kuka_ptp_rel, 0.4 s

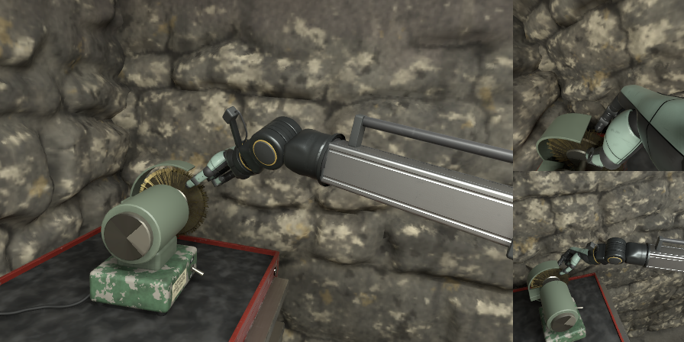R joints -69 97 162 227 -24 -39 94, 422 916 1148, -8 80 -59, 100 9 0, 15, tips 15 25 124, 15 67 126, 6 43 74, -10 40 66. Torso joints 651. Camera -298 611 1344, 95 23 -21, 25 -96 7

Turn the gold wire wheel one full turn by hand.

GRIP(7.2)
SET_thumb({thumb_x 0.1, thumb_y 3.8, thumb_z 0.1})
SET_index({index_x 0.2, index_y -5.7, index_z -0.3})
